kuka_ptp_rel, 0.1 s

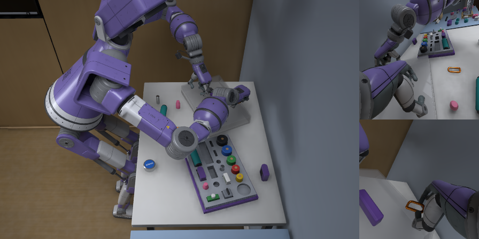R joints 90 32 -75 95 46 -39 26, 587 25 81, 18 22 -96, 70 66 28, 13, tips 17 27 107, 18 64 109, 6 45 63, -10 43 56. L joints 98 57 -84 128 69 -55 30, 399 75 95, -21 -7 -97, -68 73 9, 28, tips 16 -17 108, 16 -75 107, 6 -44 74, -10 -41 66. Torso joints 380. Base. Camera 309 -1013 1141, 1 66 -75, 100 -1 0

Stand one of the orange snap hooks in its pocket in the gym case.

R: PTP_REL {A1 -0.37, A2 2.96, A3 -0.54, A4 2.71, A5 -0.87, A6 1.97, A7 -2.81}
R: GRIP(0.0)
R: SET_thumb({thumb_x 0.0, thumb_y 1.0, thumb_z 0.0})
L: PTP_REL {A1 -0.70, A2 -2.16, A3 -0.22, A4 -1.64, A5 2.99, A6 1.04, A7 -4.05}
L: GRIP(28.1)
L: SET_thumb({thumb_x 1.0, thumb_y -4.9, thumb_z -3.2})
